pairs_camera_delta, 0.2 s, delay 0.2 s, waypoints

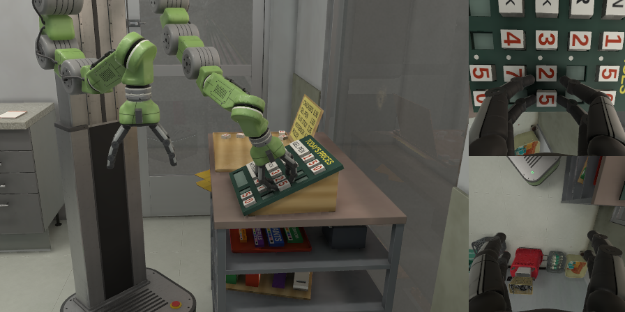R -222 9 1080, -1 95 32, 99 -4 15, 126, tips 18 -74 147, 18 74 147, -18 74 147, -18 -74 147. L 133 68 1283, 39 74 55, 89 -45 -4, 39, tips 18 28 147, 18 -27 147, -18 -24 145, -18 24 146. Base. Camera 565, 1 -95 -32

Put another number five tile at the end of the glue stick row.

R: position x=+0 y=+0 z=+0 rotation rx=+0.1 ry=-0.5 rz=-0.3 | L: position x=+0 y=+0 z=+0 rotation rx=+0.0 ry=+0.0 rz=+0.2 grip=+4 thumb thumb_x=+0 thumb_y=+2 thumb_z=+0 index index_x=+0 index_y=-2 index_z=+0 middle middle_x=+0 middle_y=-4 middle_z=+1 ring ring_x=+0 ring_y=+3 ring_z=+0 | base forward=+0 left=-1 turn_left=+0.0
